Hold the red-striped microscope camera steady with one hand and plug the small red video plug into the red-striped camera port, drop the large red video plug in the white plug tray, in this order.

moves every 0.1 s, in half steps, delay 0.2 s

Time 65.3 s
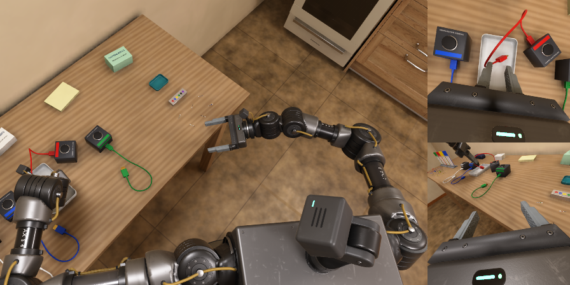C563 R535771391407534490490500599092e660743381 L410776344463586536569500572029e428715260

L516462482501500502500e502462488
L510480492e501478493
hold
hold
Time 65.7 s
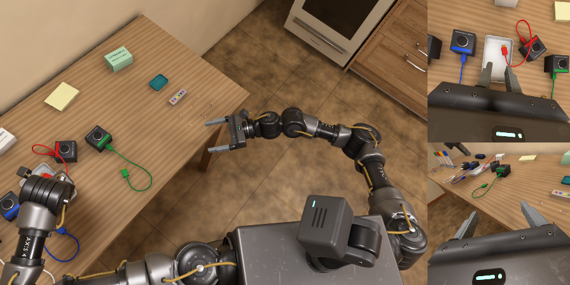C563 R535771391406534490490500599092e660742381 L415765339461584538569500572029e428711256

hold
hold
hold
hold
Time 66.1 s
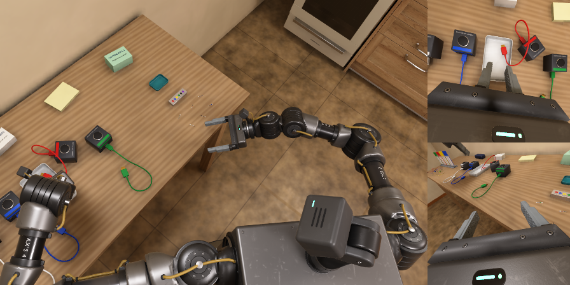C563 R535771391407534490490500599092e660742381 L415764339461584538569500572029e428710255

hold
hold
hold
hold
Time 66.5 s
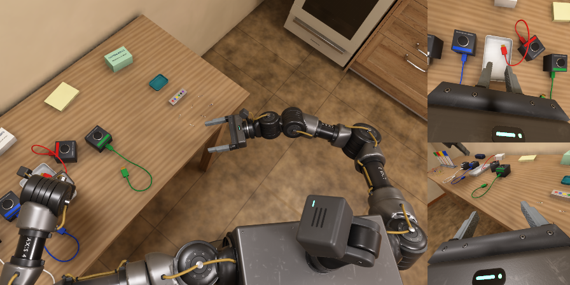C563 R535771391407534490490500599092e660742381 L415764339461584538569500572029e428710255

hold
hold
hold
hold
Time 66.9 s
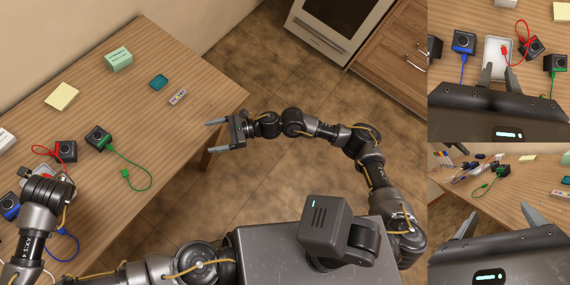C563 R535771391407534490490500599092e660742381 L415764339461584538569500572029e428710255

done
